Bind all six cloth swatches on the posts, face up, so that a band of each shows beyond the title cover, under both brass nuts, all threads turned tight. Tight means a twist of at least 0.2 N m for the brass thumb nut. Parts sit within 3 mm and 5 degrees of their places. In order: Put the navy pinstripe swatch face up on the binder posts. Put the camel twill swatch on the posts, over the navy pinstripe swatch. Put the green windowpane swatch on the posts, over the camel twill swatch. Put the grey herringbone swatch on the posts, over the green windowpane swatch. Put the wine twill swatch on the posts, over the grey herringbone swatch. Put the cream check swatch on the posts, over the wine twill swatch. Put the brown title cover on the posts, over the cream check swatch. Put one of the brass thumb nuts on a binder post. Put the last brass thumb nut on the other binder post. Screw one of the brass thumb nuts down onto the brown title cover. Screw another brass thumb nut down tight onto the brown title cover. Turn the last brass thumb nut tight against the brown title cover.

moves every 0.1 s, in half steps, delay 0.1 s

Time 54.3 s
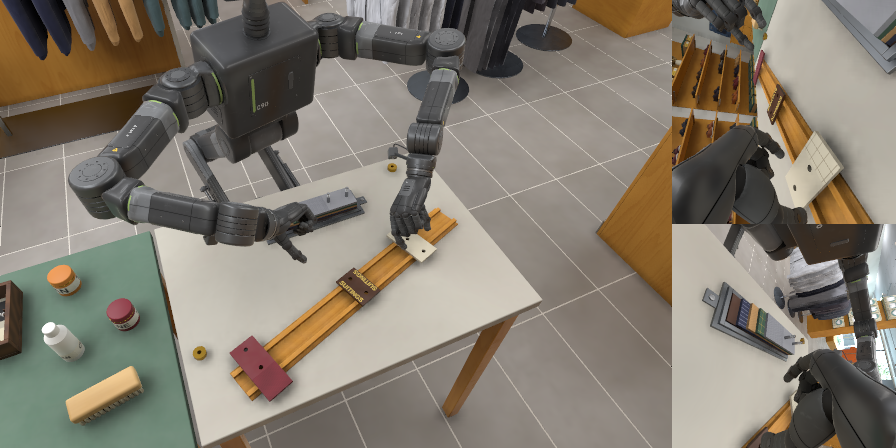C550 R477697396552585490522498598046t514505624i515588626m506543574r490540566l479539559e381659407 L542708415536585461573500568045t515494625i515413625m507456574r490460566l479461559e566654522

R460500399499536502500e482498506
R459500401499536502500e488498504
R462502400499536502500
R463500400499536502500
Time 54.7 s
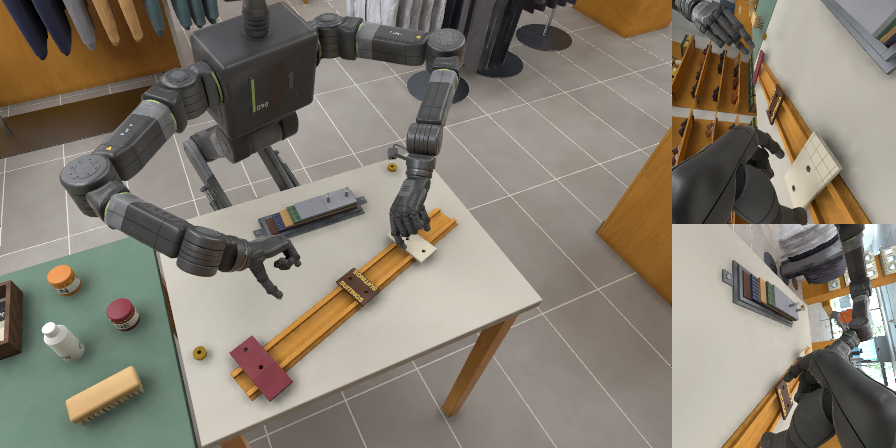C550 R469697374547586478546498589046t514505624i515588626m506543574r490540566l479539559e378658408 L542708415536585461573500568045t515494625i515413625m507456574r490460566l479461559e566653522

R463506402498536504500
R464514409498532504500
R467522417499528502500
R471532425499522502500e527506492
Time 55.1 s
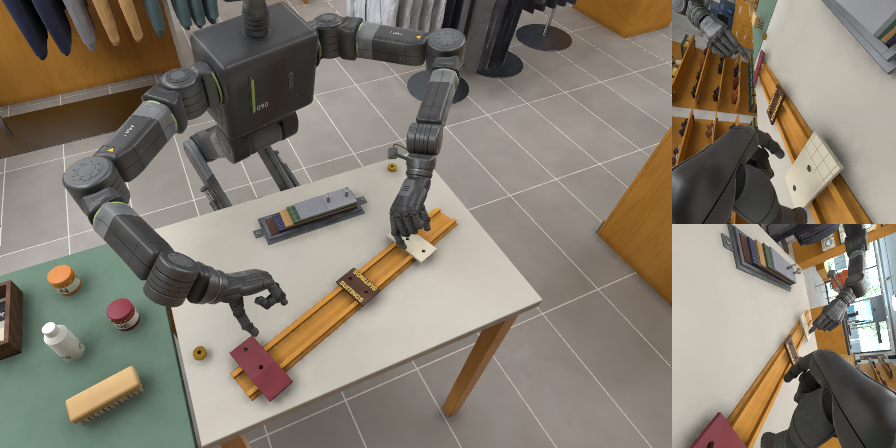C550 R461701354539586468565499576046t514505624i515588626m506543574r490540566l479539559e380660407 L542708415536585461573500568045t515494625i515413625m507456574r490460566l479461559e566653522

R476536434499518502500
R482534449497514501500
R488526467497510501500
R494512484
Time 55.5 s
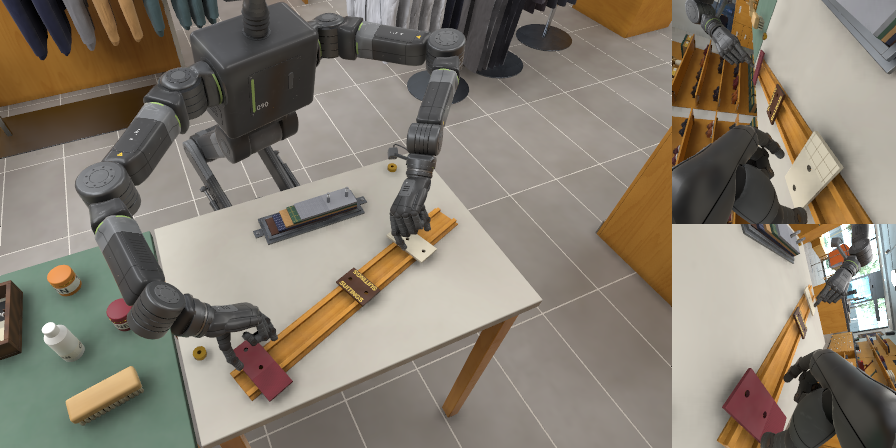C550 R457708343535587464572500569046t514505624i515588626m506543574r490540566l479539559e385662406 L542708415536585461573500568045t515494625i515413625m507456574r490460566l479461559e566653522

hold
R500496504500500500500
hold
hold
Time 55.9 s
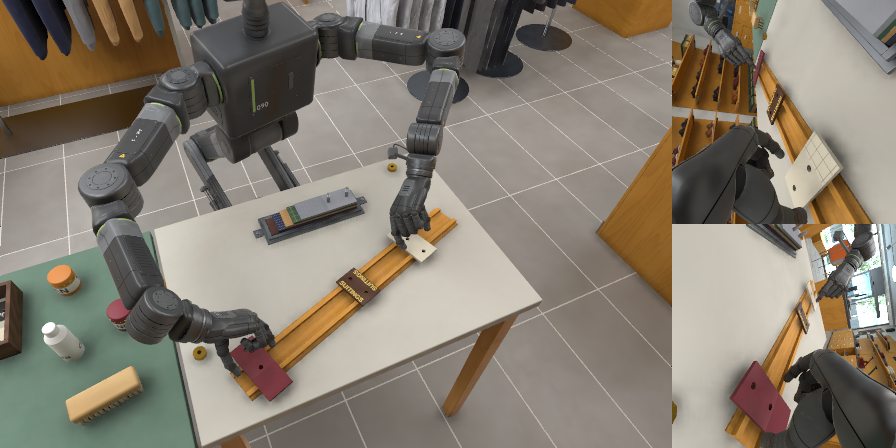C550 R456708342534587464572500569046t514505624i515588626m506543574r490540566l479539559e385662406 L542708415536585461573500568045t515494625i515413625m507456574r490460566l479461559e566653522

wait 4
R503508503
R503520503500502500500
R503528503
R501526503
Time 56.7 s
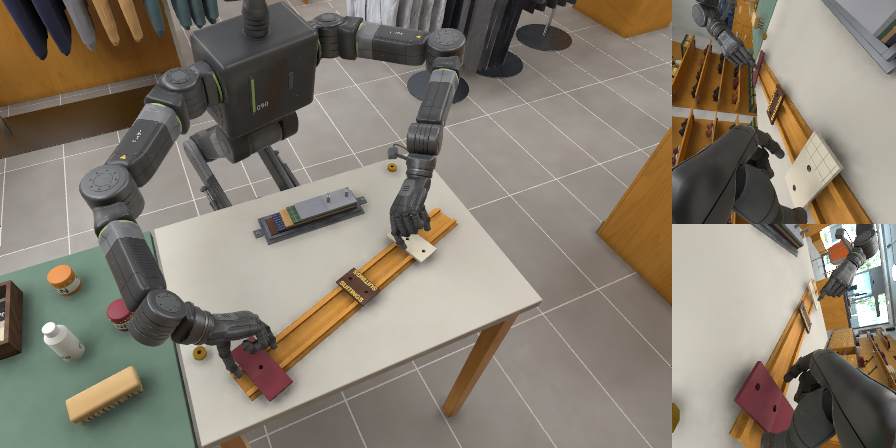C550 R457712342534587464573500568046t514505624i515588626m506543574r490540566l479539559e385664406 L542708415536585461573500568045t515494625i515413625m507456574r490460566l479461559e566653522

R499516502
R499504502
hold
hold
Rt500505500i500496500
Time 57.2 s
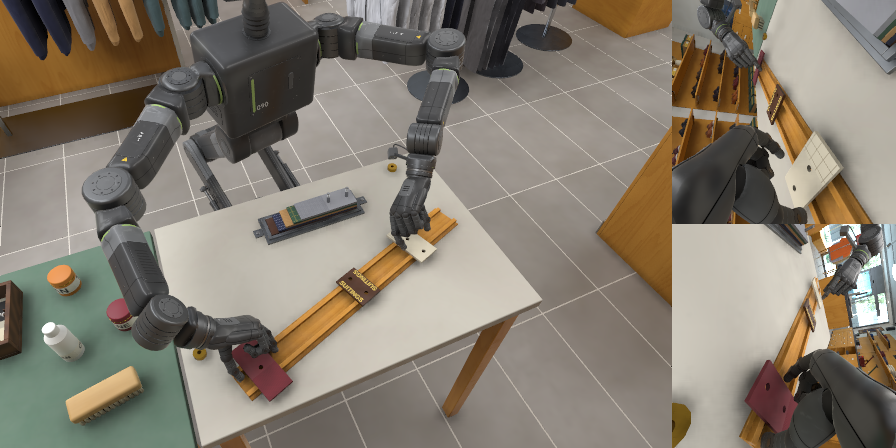C550 R457715342534587464573500568045t514505624i515588626m506543574r490540566l479539559e386665406 L542708415536585461573500568045t515494625i515413625m507456574r490460566l479461559e566653522

hold
Ri500496500
Rt500504500i500496500
Rt500504500i500496500
Ri500495500
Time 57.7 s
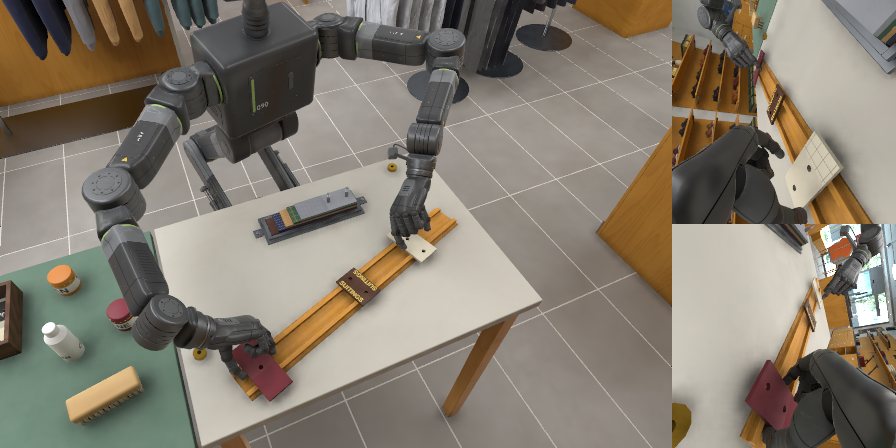C550 R457715342534587464573500568036t514512624i515582626m506543574r490540566l479539559e386665406 L542708415536585461573500568045t515494625i515413625m507456574r490460566l479461559e566653522

Rt500503500i500495500
Rt501503500
R501492503t501512499i501489499m500500498r500500498l500500498
R501484503t502520497i502481497m500500497r500500497
R500468504t501522496i502479496m500500497l501500497
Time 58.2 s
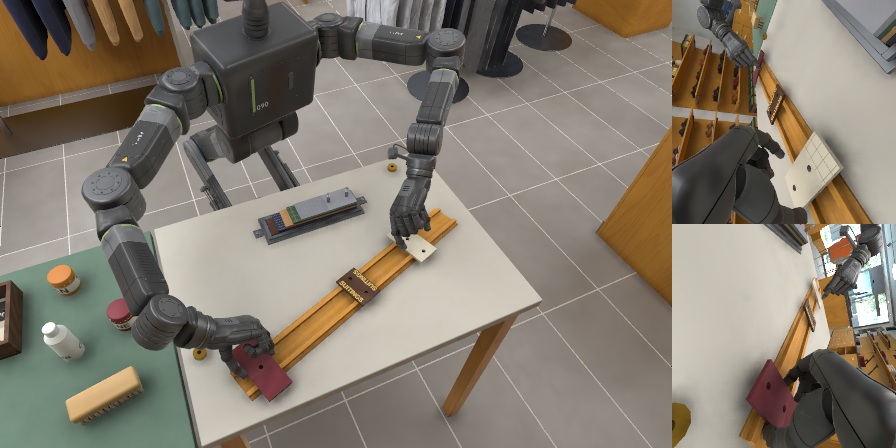C550 R457714342534587464573500568033t515514624i515579626m506544573r490540564l479539558e386664406 L542708415536585461573500568045t515494625i515413625m507456574r490460566l479461559e566653522

R500448504t501523496i502477495m500500497r500500497
R500420504m500500497r500500497l501501497e501464498
R504404510500504500500m500500497e493456501
R511402531500514500500i503478496m500500497r500500497l500500498
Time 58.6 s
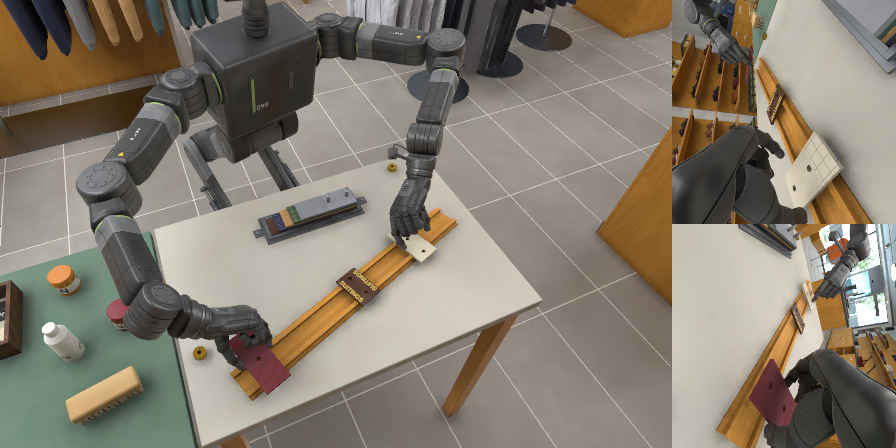C550 R457700342534587463574500568031t515514624i514578625m506544569r490540561l479540555e384658406 L542708415536585461573500568045t515494625i515413625m507456574r490460566l479461559e566653522

R518418551500524500500t501523496m500500497l500500498
R523442564500532500500m500500497r500501497l500500498
R527468570500536500500
R528486572500538500500m500500497r500501498l500501498
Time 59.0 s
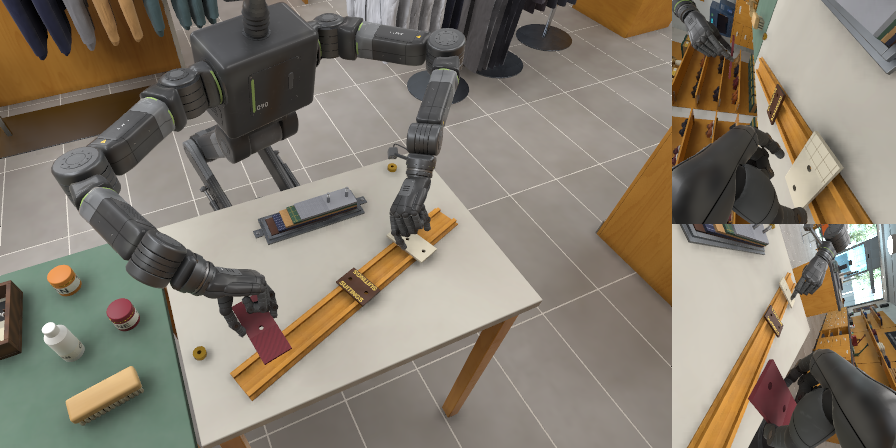C550 R461688353525587457586501551031t515514624i515578625m506544565r490541558l479540553e373653410 L542708415536585461573500568045t515494625i515413625m507456574r490460566l479461559e566653522

R529492575500538500500
R529494575501536498500e475484513
R531494576501536498500m500501499r499501499l500501499
R531494576501538498500
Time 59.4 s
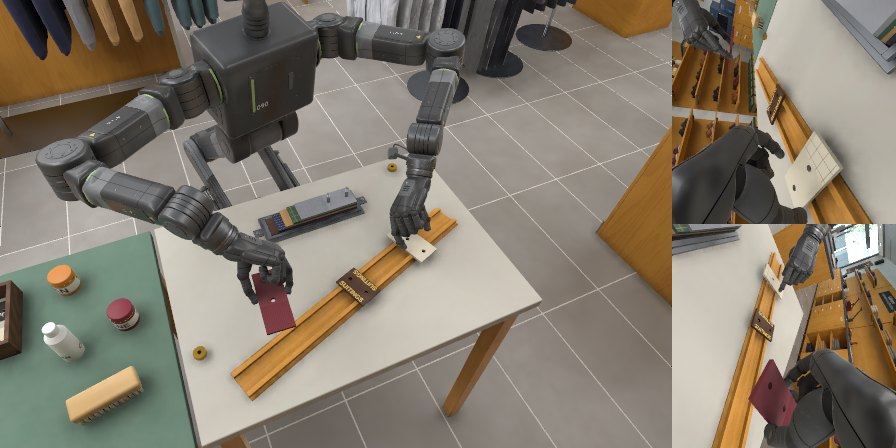C550 R467687367513586451596500527031t515514624i515578625m506544563r490541557l478541551e367650413 L542708415536585461573500568045t515494625i515413625m507456574r490460566l479461559e566653522

R529496575502538501500
R530494573500538500500t501523496r500502499
R529494571500538500500
R529494571501538498500
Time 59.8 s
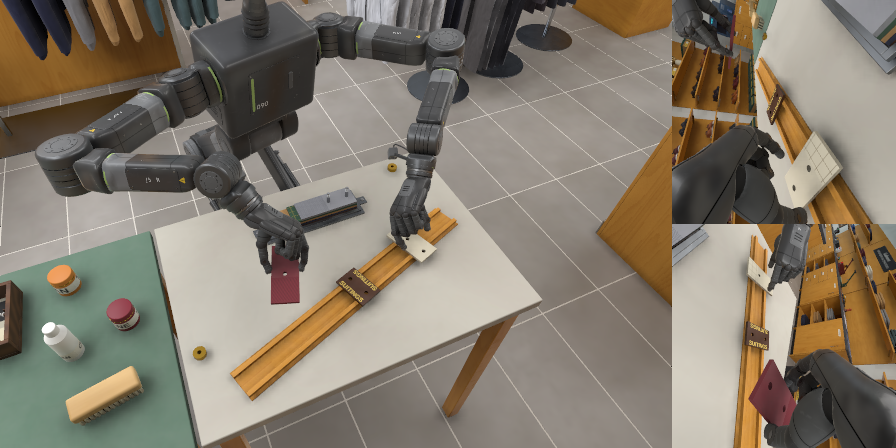C550 R472687382500586450600501501032t515514624i515578625m506545563r490543556l478542551e371648411 L542708415536585461573500568045t515494625i515413625m507456574r490460566l479461559e566653522

R529494571501538498500e553472483
R528494572500538500500
R528492572500540500500
R529494571500540500500
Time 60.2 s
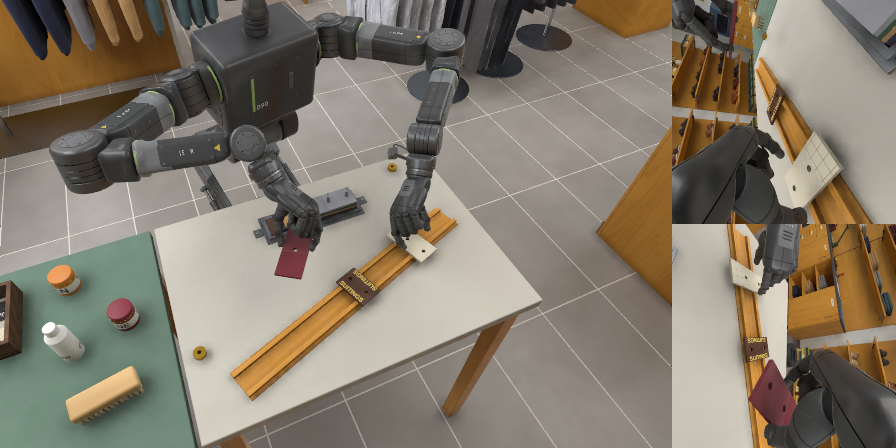C550 R477686396487586451597500474032t514514624i515578625m506545563r490543555l478542550e383642408 L542708415536585461573500568045t515494625i515413625m507456574r490460566l479461559e566653522

R529494571500538500500
R529494571500538500500
R529494571500538500500e610466502
R529494571500538500500e609468508
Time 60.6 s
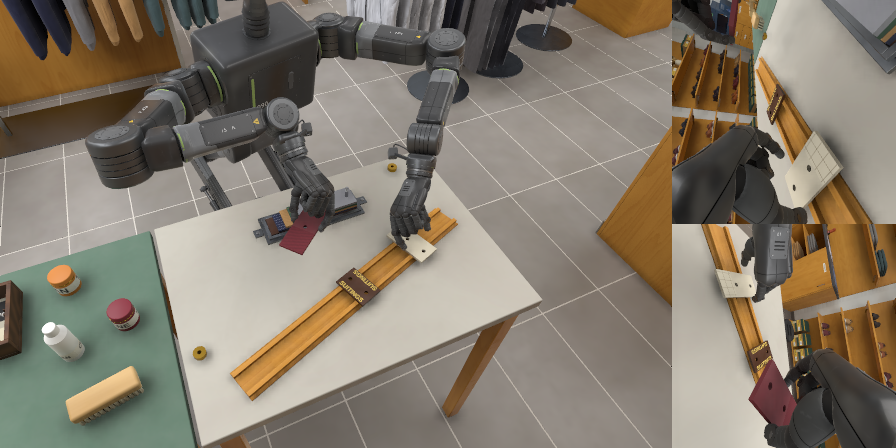C550 R483685410475586456586500450032t514514624i515578625m506545563r490543555l478542550e404636406 L542708415536585461573500568045t515494625i515413625m507456574r490460566l479461559e566653522

R529494571500538500500e612472516
R527496570502538501500e610462533
R528496568502538501500e598440545
R527494570500538500500e595432559
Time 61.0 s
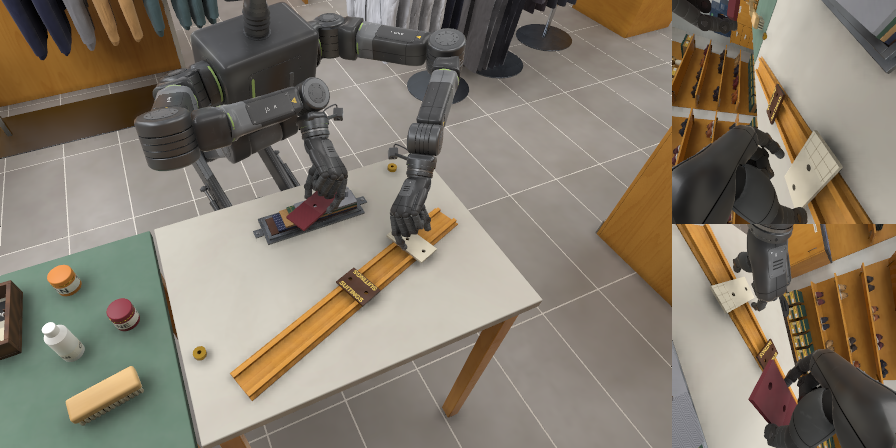C550 R488685424464587465570500429032t514514624i515578625m506545563r490543555l478542550e426627412 L542708415536585461573500568045t515494625i515413625m507456574r490460566l479461559e566653522

R527494570500538500500e589436567
R526494567500536500500e582444573
R525496565500536500500e574450576
R521496554500530500500e558458569
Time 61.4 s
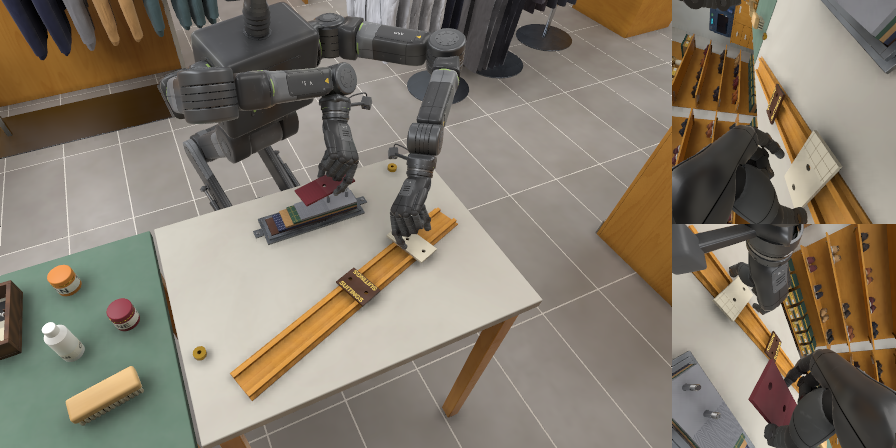C550 R494684438456586475549500413032t514514624i515578625m506545563r490543555l478542550e443615427 L542708415536585461573500568045t515494625i515413625m507456574r490460566l479461559e566653522

R514496540500522500500e538468555
R506496522501512498500e519482532
hold
hold
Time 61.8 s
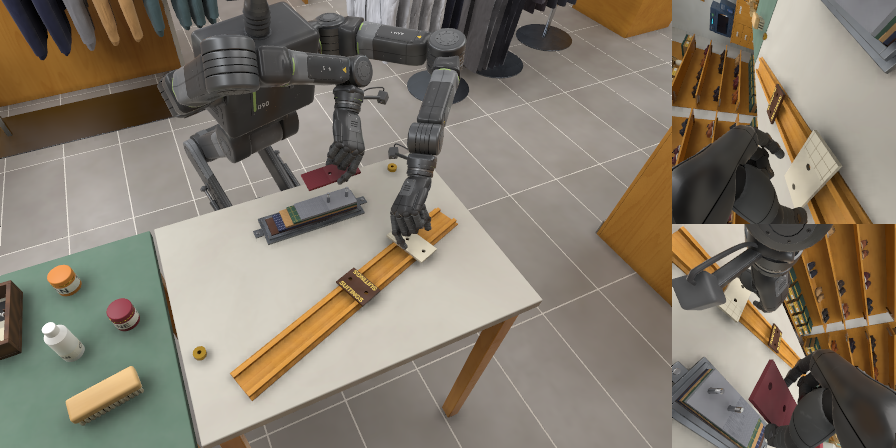C550 R496684444454587480540500408032t514514624i515578625m506545563r490543555l478542550e448611435 L543708416536585461573500568045t515494625i515413625m507456574r490460566l479461559e566653522

hold
R497498501500500500500
R497512503499500502500
R495538507496500505500
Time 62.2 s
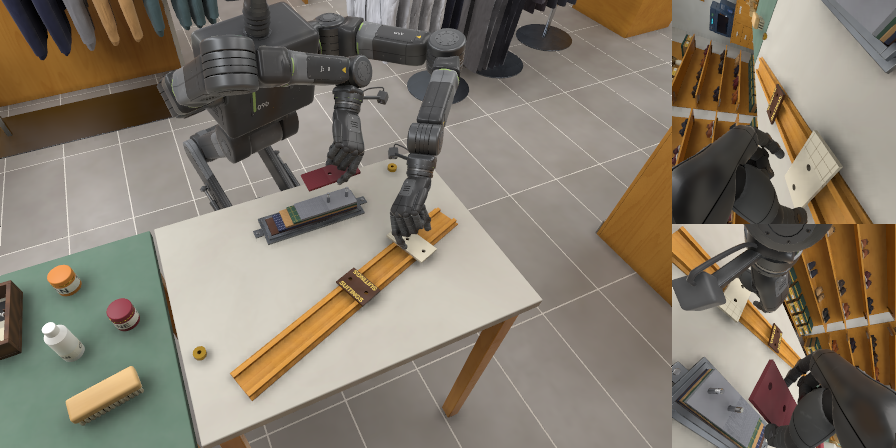C550 R496684444454586480540500408032t514514624i515578625m506545563r490543555l478542550e448611435 L542708416536585461573500568045t515494625i515413625m507456574r490460566l479461559e566653522

R494560510495498507500
R495566511495498507500e539550495
R495556511496498505500e532558485
R496540505e520550482
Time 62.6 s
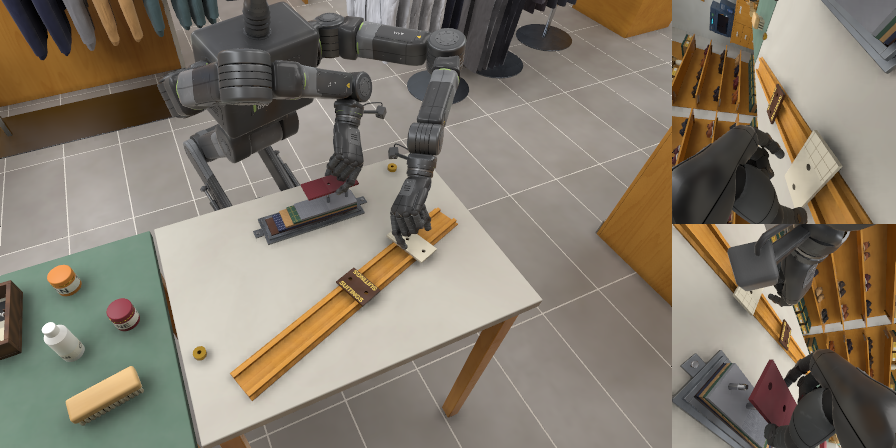C550 R495697446450583477541499409032t514514624i515578625m506545563r490543555l478542550e456620434 L543708416536585461573500568045t515494625i515413625m507456574r490460566l479461559e566653522

R496522500e509536484
R496510500e504526486
R496508500e503524488
R496506498e502514494
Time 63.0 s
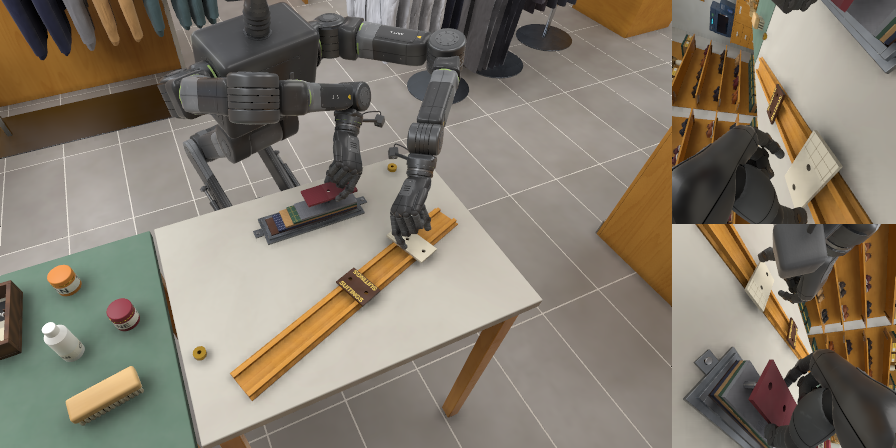C550 R495700446450583476541498409032t514514624i515578625m506545563r490543555l478542550e457626431 L542708416536585461573500568045t515494625i515413625m507456574r490460566l479461559e566653522

R496508498
R496506498
R498504499
hold
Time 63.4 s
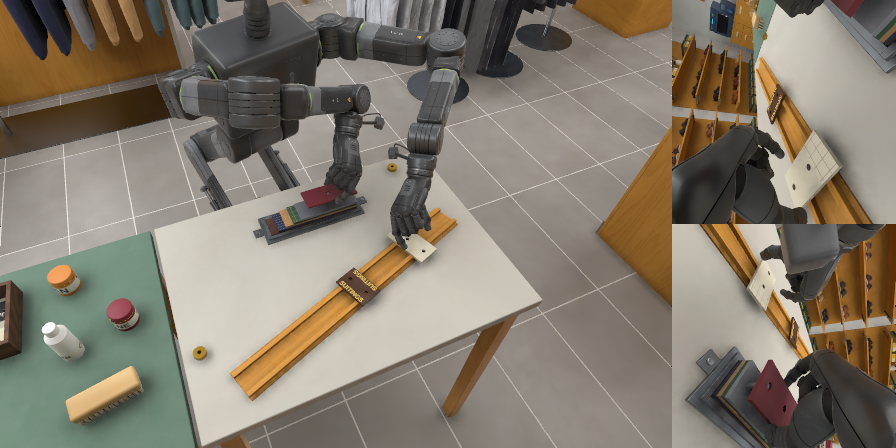C550 R495702446450583476541498409032t514514624i515578625m506545563r490543555l478542550e457627431 L542708416536585461573500568045t515494625i515413625m507456574r490460566l479461559e566653522

hold
R497498501
hold
hold
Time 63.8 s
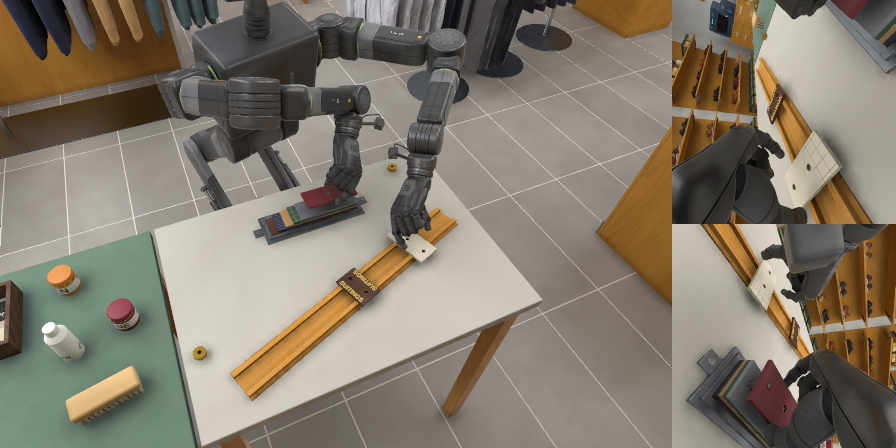C550 R495702446450583476541498409032t514514624i515578625m506545563r490543555l478542550e457627431 L543708416536585461573500568045t515494625i515413625m507456574r490460566l479461559e566653522

hold
R496498498
R494500498
hold
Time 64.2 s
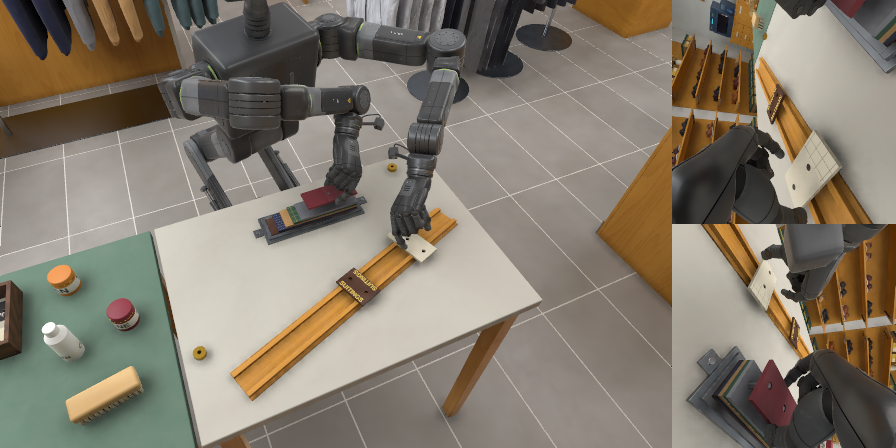C550 R494702446450583476541498409032t514514624i515578625m506545563r490543555l478542550e457627431 L542708416536585461573500568045t515494625i515413625m507456574r490460566l479461559e566653522

hold
hold
R496502498509500495500e487488495 L496510498
R495508496516500494500e478480491 L497524497500498500500
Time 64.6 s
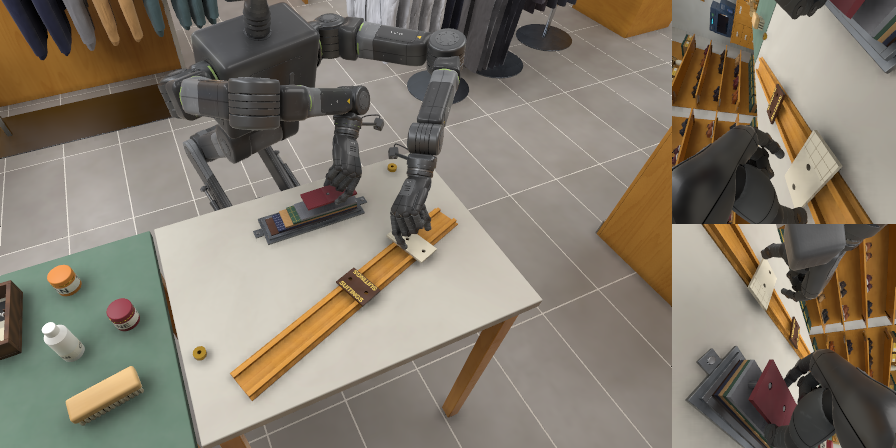C550 R494703446451584478541500409032t514514624i515578625m506545563r490543555l478542550e456627430 L543709415536585461573500568045t515494625i515413625m507456574r490460566l479461559e566654522

R495514496515500495500e485488494 L496532498
R496516498e498506495 L496528498
R496512498e502508496 L498516499
hold
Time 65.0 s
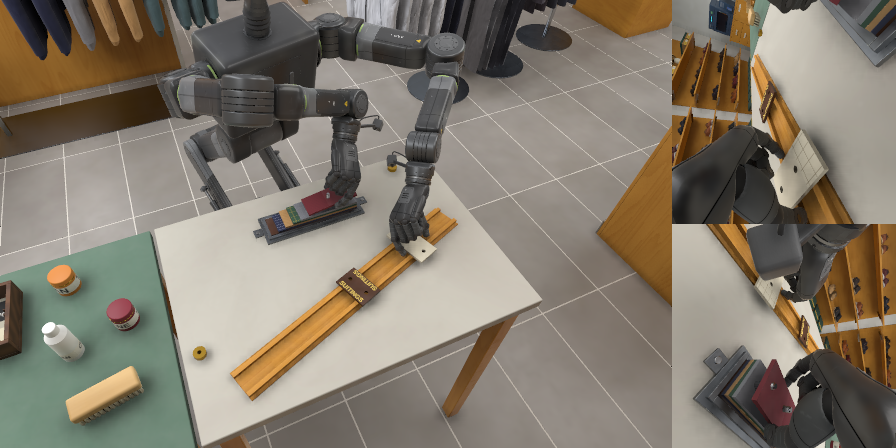C550 R494706445452586483541505409032t515514624i515578625m506545563r490543555l478542550e455626429 L542715415536585462573500569045t515494625i515413625m507456574r490460566l479461559e566657521

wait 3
L497498501
hold
L496498500
hold
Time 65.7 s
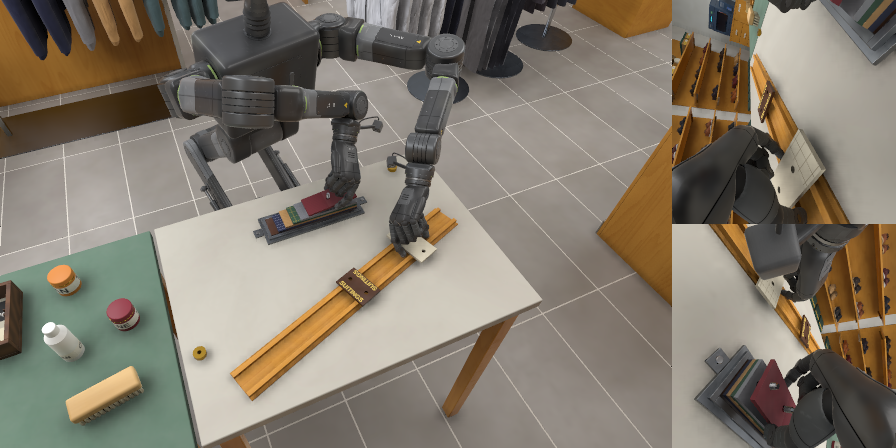C550 R494706445452586483541505409032t515514624i515578625m506545563r490543555l478542550e454626429 L542715415536585461573500569045t515494625i515413625m507456574r490460566l479461559e566657521

hold
hold
R497504501490502502500 Lt500498500i500503500
R498510504482500506500e532522517 Lt500496500i500505500
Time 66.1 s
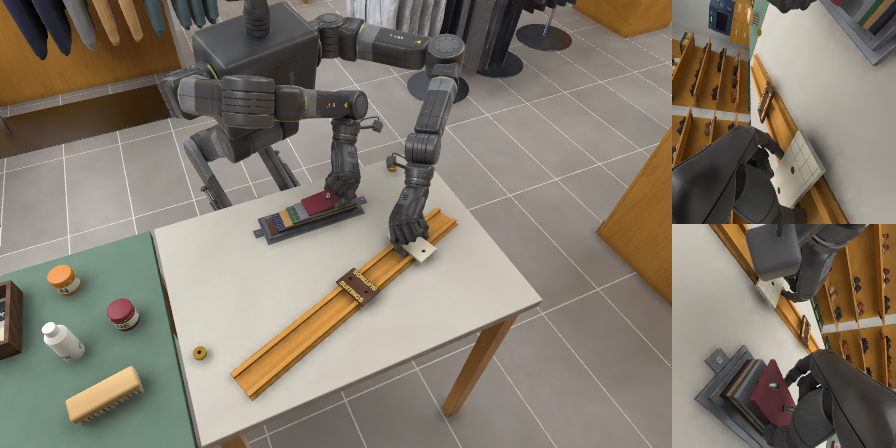C550 R494706445452586482541503409032t515514624i515578625m506545563r490543555l478542550e455626430 L542715415536585462573500569044t515494625i515413625m507456574r490460566l479461559e566657521

R498514504485500505500e528530510 Li500505500
R497512503e512530496 L496498498t500496500i500505500
Re501518492 Lt500497500i500505500
R497500501 Lt500497500i500505500
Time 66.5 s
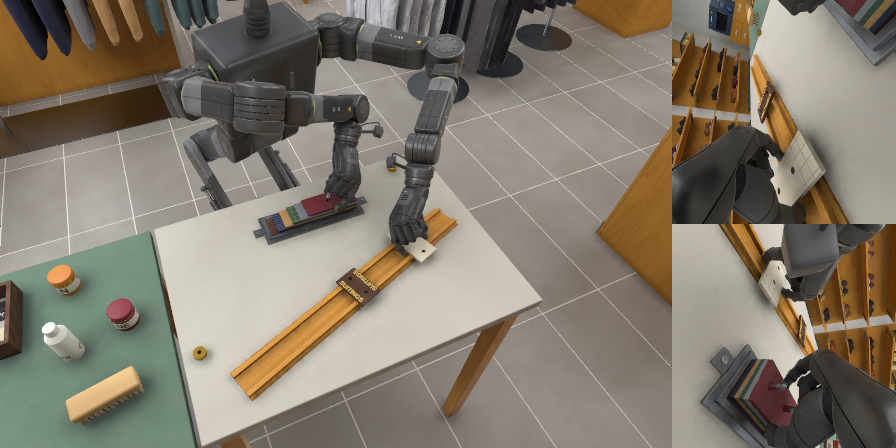C550 R494708446450583476541498409032t514514624i515578625m506545563r490543555l478542550e459631431 L542715415536585462573500569037t515490625i515420625m507456574r490460566l479461559e565656521

Lt500497500i500505500
Lt500496500
Lt501487499i501512499m500500497r500499498l500499498
Lt502479497i502519496r500500497l501500497
